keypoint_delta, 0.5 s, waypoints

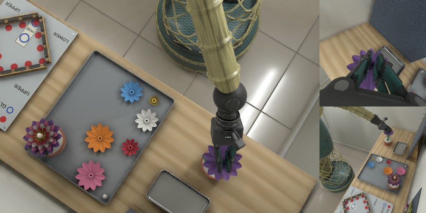R 189 1184 94, 2 73 -68, -100 0 -3, 15. Camera 1382, 0 98 21, 100 0 0

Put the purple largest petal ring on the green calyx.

R500534501496500499505500499
